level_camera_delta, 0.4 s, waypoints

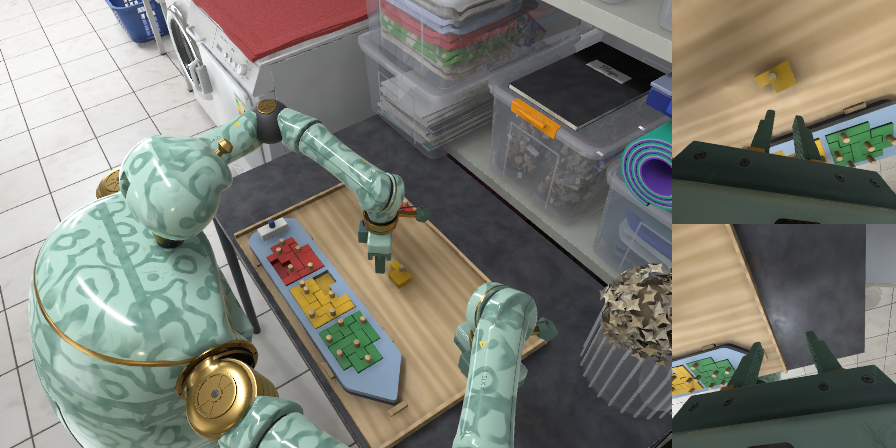R 178 849 400, -1 100 0, 46 0 -89, 60. L 32 924 721, -1 100 -1, -10 -1 -99, 26. Base. Camera 1014, -5 74 67, 100 7 0

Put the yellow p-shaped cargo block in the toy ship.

R500500500 L546530522500498498500 B500500500
